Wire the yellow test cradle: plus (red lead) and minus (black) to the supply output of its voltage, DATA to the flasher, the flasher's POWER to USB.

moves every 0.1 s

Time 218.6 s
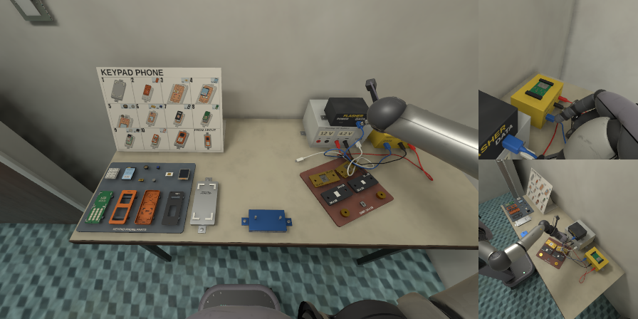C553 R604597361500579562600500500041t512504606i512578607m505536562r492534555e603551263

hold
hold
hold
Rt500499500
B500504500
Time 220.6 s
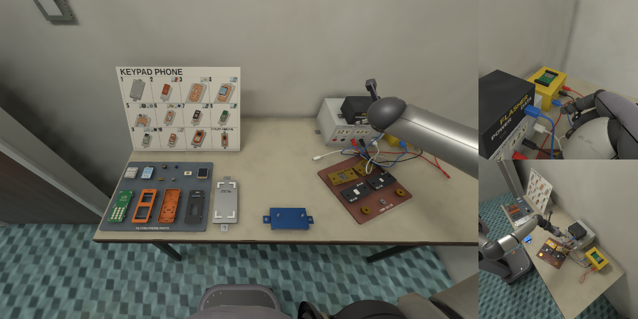C553 R604598361499579562600500501058t512491604i512587604m505536562r492534555e603551262

R493508500499485500500t500511495i500487493
R493511500499481500500t500512488i500488487
R492514500499477500500t501510488i501490490
R491515500499476499500t501512492i501490495
R491514501499476499500t501511496i501491498
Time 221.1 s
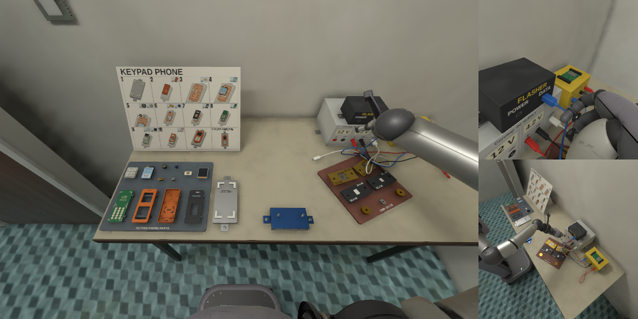C553 R600603361483580558596500528028t513510592i513566592m505536562r492534555e607556257

R490514501499476499500t501509499i501495500
R490515501499476500500t500503500i500495500
R490515501499476500500i500497500
R491515501499476500500
R491515502499476499500t500503500
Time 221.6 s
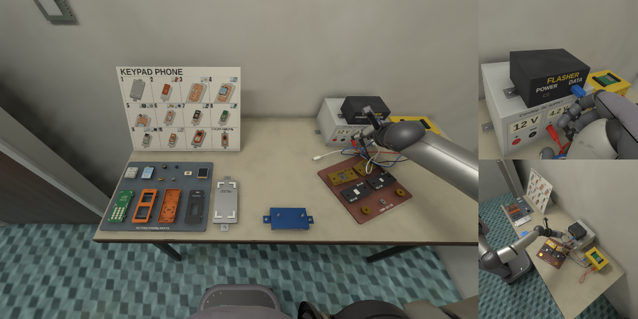C553 R596609361465581547581500559017t514518591i514558592m505536562r492534555e609560254

R491515502499476499500t500501499i500498499
R490514502499476499500t501504498i501495498m500500498r500500498
R490514501499476499500t500501499i500499500m500501500r500500501
R490514501500476499500i500502501m500500501r500500501
R490514502500476499500t500500501m500500501
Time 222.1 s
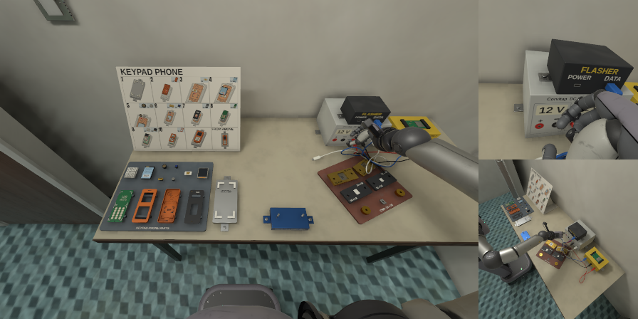C553 R592616361452582531556501583013t514521590i514556591m505537562r492534555e608560256

R490514502500476499500
R490514502500476498500
R490514502500475498500
R489514502500475499500
R489514502500475499500
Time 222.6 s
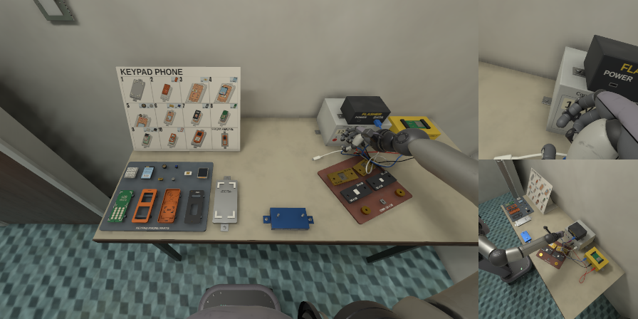C553 R588622362446583513525501597014t514521591i514558592m505537562r492534556e606565262

R488514502501475499500
R488514502501475499500
R488514502501476499500
R488514502501476499500
R488514502501476499500
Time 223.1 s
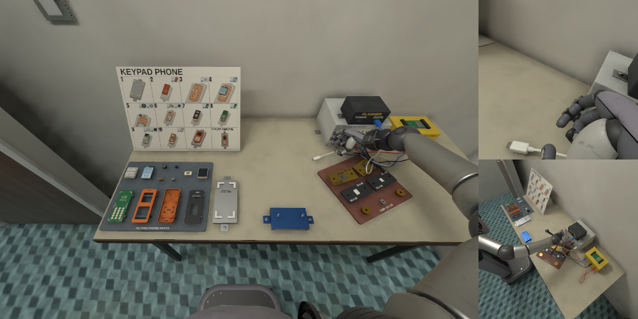C553 R584629362446584494490500599014t514521591i514558592m505537562r492534556e602571271

R488514501501476499500
R490512501500480498500
R492509500500484499500
R495505500
hold
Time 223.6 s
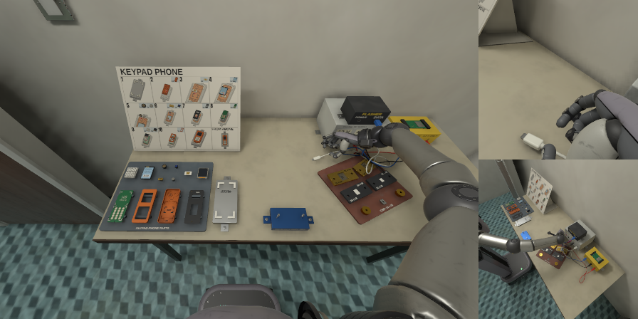C553 R580634362450584480463500593014t514521591i514558592m505537562r492534556e594576281

hold
hold
R497502499501501497500
R494506500502502494500
R490511499504505490500
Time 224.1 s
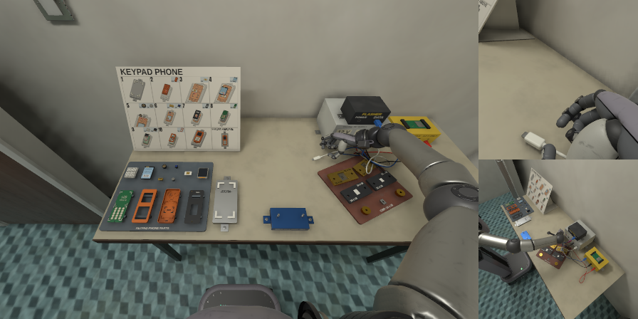C553 R579635362453587481463500593014t514521591i514558592m505537562r492534556e594575281

R488515499505506487500
R487517499505507487500
R487517499504506488500
R490515499503504492500
R494512499
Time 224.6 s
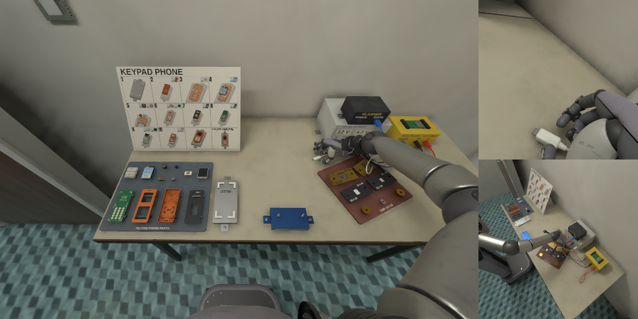C553 R575643362467594490471500596014t514521591i514558592m505537562r492534556e598572277

R497509499501501498500
R498507499
hold
hold
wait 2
Rt500505500i500495500
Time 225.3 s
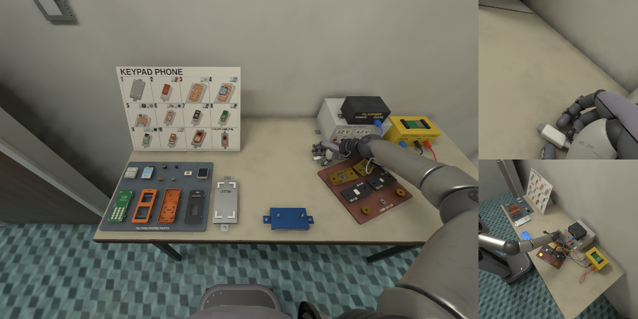C553 R575645362468594491472500596014t514521591i514558592m505537562r492534556e598573278

hold
Rt501504500i501495500
Ri501495500
Rt500501500i500495500
Rt500502500i500495500
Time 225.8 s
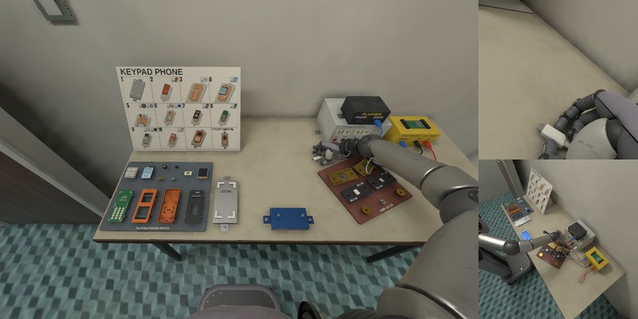C553 R575645362468594491472500596005t515526591i515550592m505537562r492534556e598573278

Rt500501500i500499500
Rt500505497i501494496m500500499r500500499
Rt502512493i503488492m500500497r500500497
Rt502518489i504482488
Rt502518490m500500497r500500498
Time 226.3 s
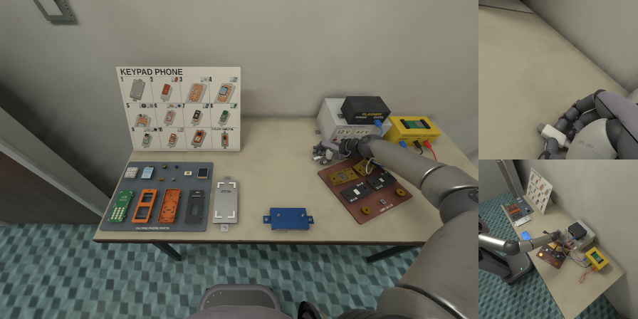C553 R575645362468594491472500596002t515527590i515548591m505537560r492534553e598573278

Rm500500497r500500498
Rr500500498
Rm500500497r500500498
Rt502518489r500500498
hold
R499498500m500500498r500500498
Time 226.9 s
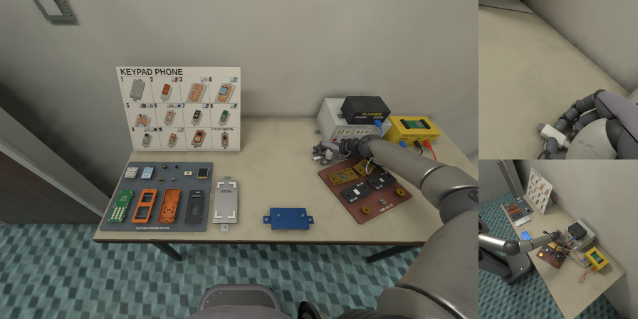C553 R575645362468594491472500596002t515528590i515548592m505537555r492534550e598573278

R499494499
R500486499500502500500
R501471495500509501500m500501499r500501499e511484483
R504457492500516501500
R510451488501521501500
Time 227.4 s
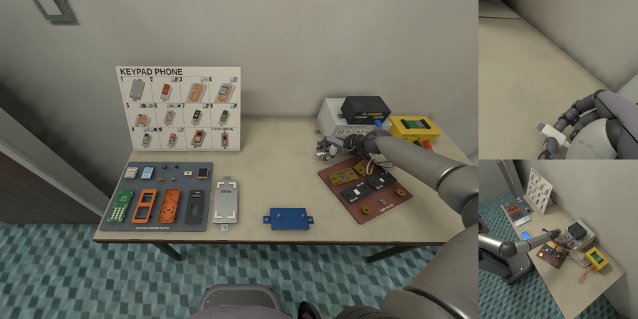C553 R576636361466594494482500598003t515528590i515548592m505538553r492535548e600568273

R518452486501524502500
R525458484501524502500r500501499
R529462484500524502500
R528468486500524502500
R526473490501525502500e508493474
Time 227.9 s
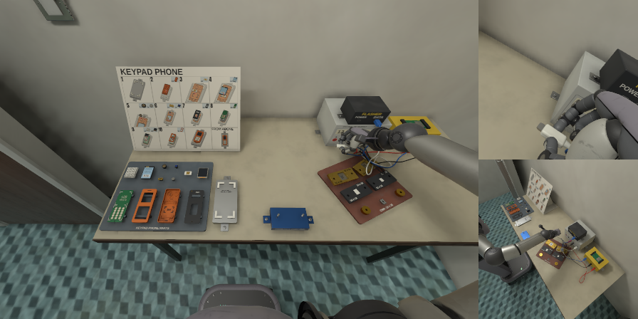C553 R587619356464593507517499599003t515528590i515548592m505538553r492536547e606558259

R522479494501525502500e506496479
R520483498501525501500e504498485
R517487500501524501500e501494492
R515490502501524501500e499492497
R513493504502524501500e497490502
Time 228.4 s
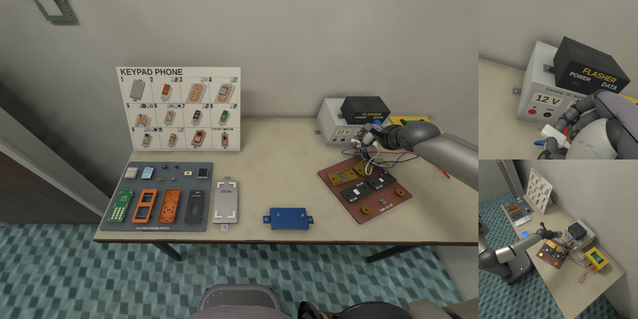C553 R595614356467592521550498587003t515528590i515548592m505538553r492536547e608556253

R512494505502525501500e496490505
R511496506502525500500e495491509
R509496507502525500500
R508498508502525500500
R507499509502524501500
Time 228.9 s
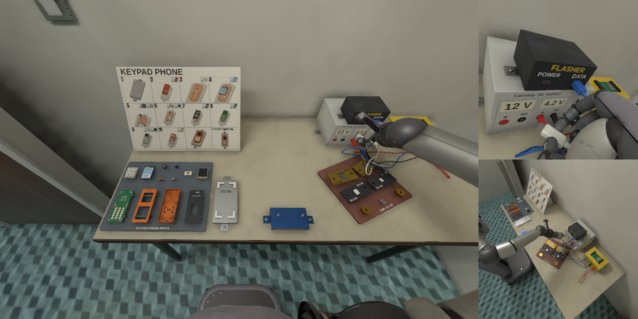C553 R600612359477591533577496564003t515528590i515548592m505538553r492536547e606552257

R508500509502524500500
R507500509502524500500
R507500509502525500500
R507499509502525500500
R507500509502525500500
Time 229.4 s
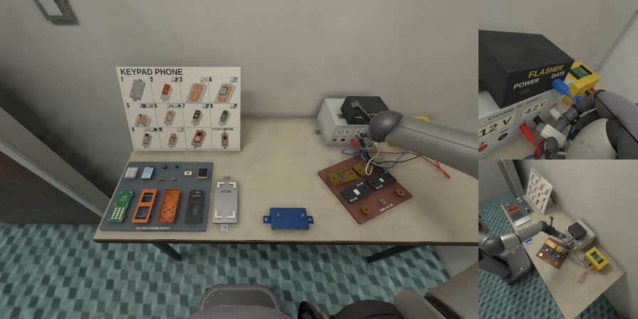C553 R604613363490590542594496533003t515528590i515548592m505538553r492536547e600548266

R507500509502524500500
R506500508501520500500
R504499506501515499500
R502499503501509499500
hold
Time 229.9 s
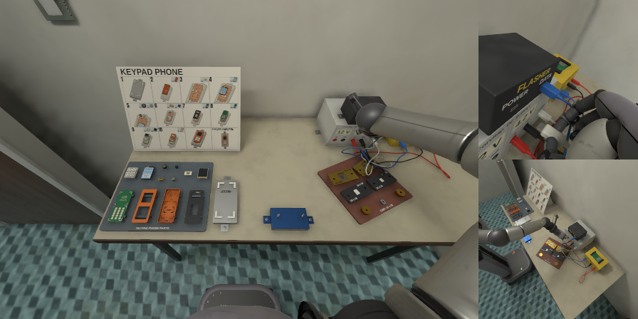C553 R607613366500590544599495509003t515528590i515548592m505538553r492536547e594546275

R499499500500502500500
hold
hold
hold
R499499501
R499499504500500499500
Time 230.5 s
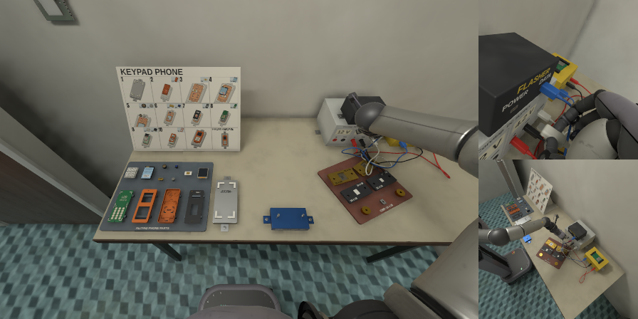C553 R606613366501590544600495508003t515528590i515548592m505538553r492536547e593546276

R499498508500501498500
R498498512500501497500
R498498513500501496500
R498499514500501496500
R498499511500501497500
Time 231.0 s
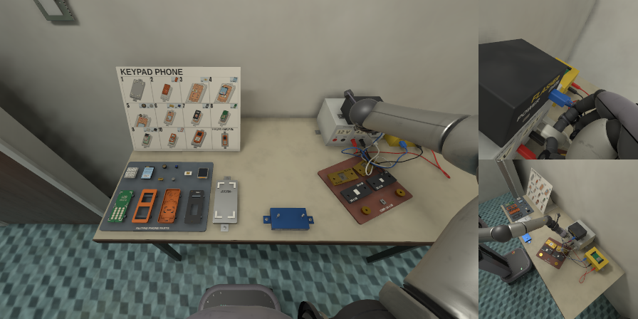C553 R606613371505590544599491507003t515528590i515548592m505538553r492536547e589547280

R498499509500501498500
hold
hold
R499499500500500499500
hold
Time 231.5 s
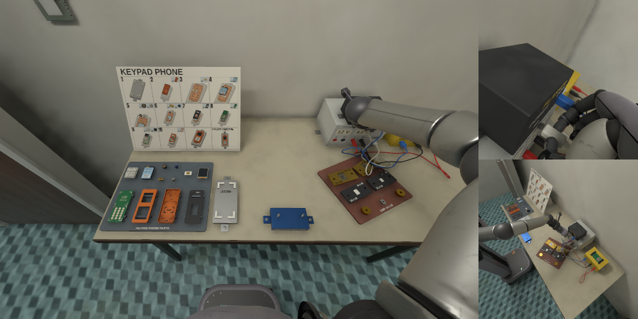C553 R606613373507590544599489506003t515528590i515548592m505538553r492536547e587547283

hold
hold
R498498500
hold
R498498502
R498498503
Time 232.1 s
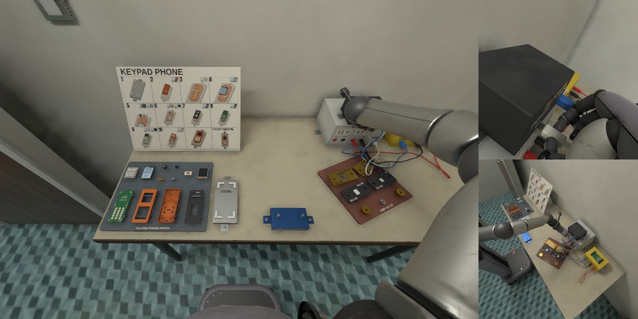C553 R606613374507590544599489506002t515528590i515548592m505538553r492536547e587547283

R498498504
R497498505
hold
hold
hold
hold
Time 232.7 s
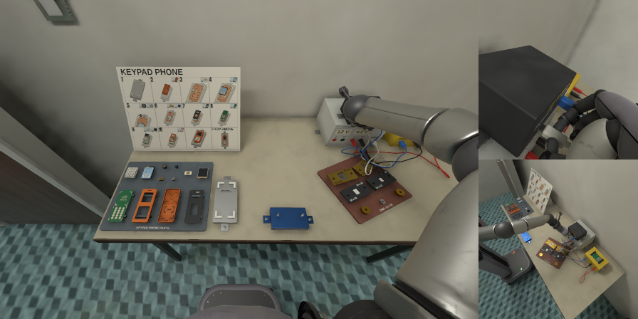C553 R605613375507590544599489506002t514528590i515549592m505538553r492536547e585548285

hold
R498499503t504524483i506476480
R498499504t504526480i507475476
R497499505500500501500t505528479i507473475
R497499505
R497499506
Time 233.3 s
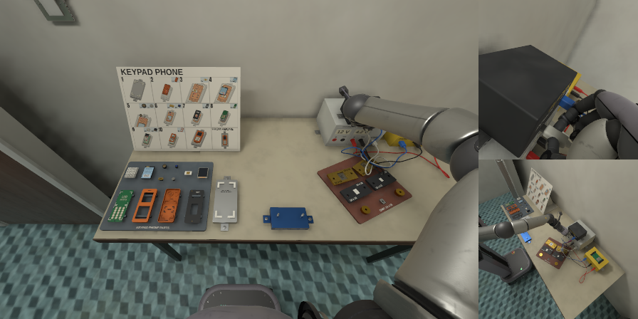C553 R605613376507590544599490506002t514529591i515549592m505538553r492536547e585548285

hold
hold
hold
R496499506500499501500t506528477i508472473
Rt506529476i508471472
R497499507501499500500
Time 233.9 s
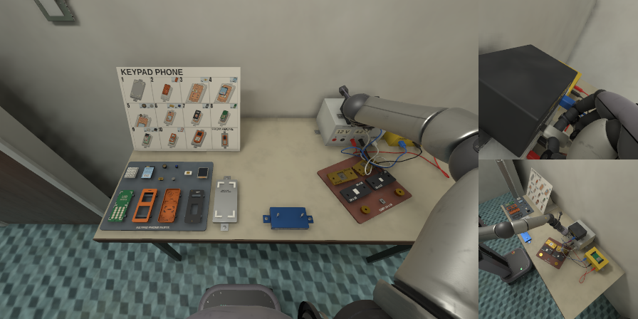C553 R605613376506590543599490506001t514529590i515550592m505538553r492536547e585548286

R498499507501499498500i508471471
R497499507
R496499507500500500500
hold
R497500506
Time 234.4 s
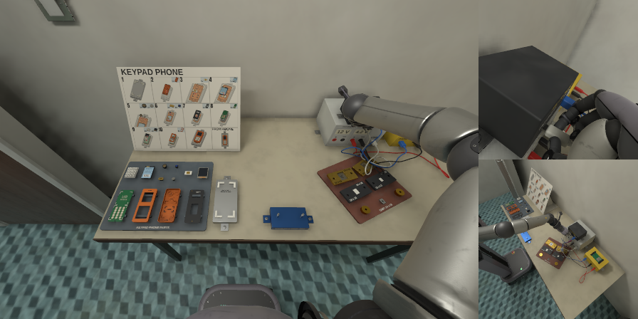C553 R605613376507590544599490506001t512531590i515551592m505538553r492536547e585548286

hold
hold
hold
R497499505500499501500
R496499506i509469468
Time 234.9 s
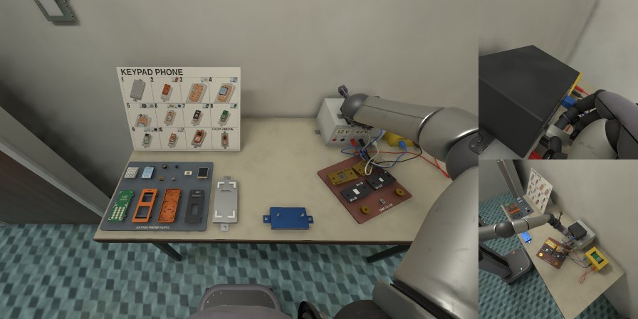C553 R605613376506590544599490505000t512531590i515551592m505538553r492536547e584548286

R497499506500499499500
R498499506500499497500
R497499506500499498500
R496499506501499501500
hold
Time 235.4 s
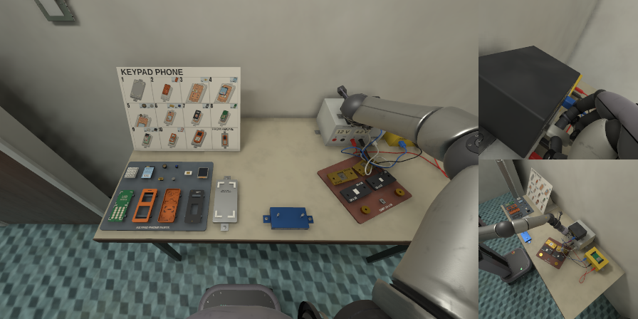C553 R605613377507590544599489506000t512532589i515552592m505538553r492536547e584548287

R497499506501500501500
hold
hold
hold
R498498503500499500500t508524481i508469473
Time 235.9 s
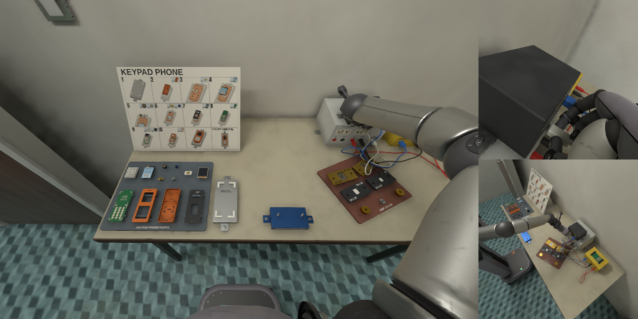C553 R605613377507590544599490505000t512532589i515552592m505538553r492536547e584548287

R498499501t504512493i504483491e504502497
Rt500499500i500500501
R498499500t500499500i500502500
R498499497501502501500t500497500i500504500
R500499492502504503500t500496500i500504499
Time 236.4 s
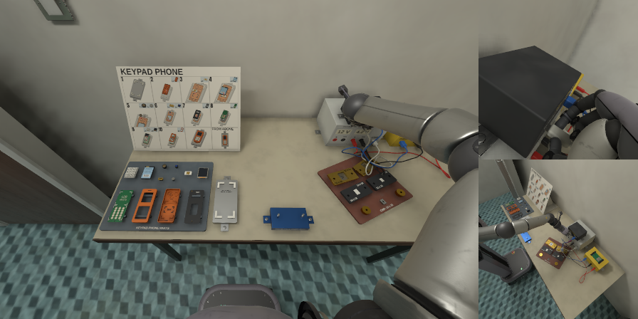C553 R605613376506589544599490506004t512530590i515554593m505538553r492536547e585548285

R501499488503506505500t500493500i499504499m500499503r500499503
R502499485504506506500t501494500i499502499m500500505r500498505
R502499485505506506500t502497501i500499500m500500505r500498505
R502499486505506505500t502499501m500500505r500499505
R501499490m500499504
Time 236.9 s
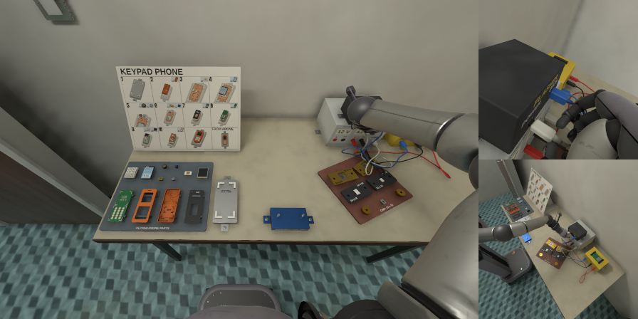C553 R606613371503587549600498497011t514523590i514556592m505537559r492534553e589547281

hold
R499499498500501501500m500500502r500500501
Rr500500501
hold
R499499499
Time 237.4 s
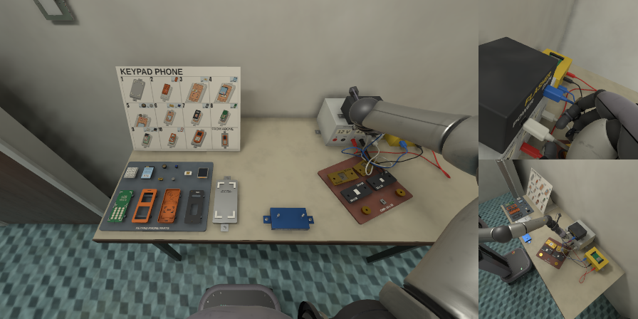C553 R606613370503587550600500494010t514523590i514556592m505537562r492534555e590547280

R498499499500502500500t500505500i500495500
R495498498500506500500
R494498498500508500500i501494500
Ri500495500
Ri500497500
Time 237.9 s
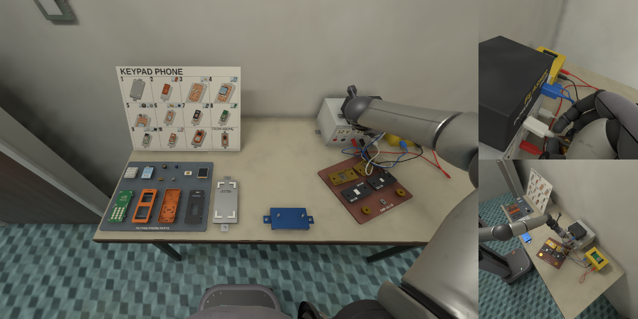C553 R605613369506587549599500487002t514528591i515549592m505537562r492534555e589547281

Rt500501500
R499499501t500503500
R500499503500499499500t501501499i501496498
R500499504500497499500t501507496i502490495m500500498r500500498
R502499505500494500500t500502499i500497499m499500500r500501500
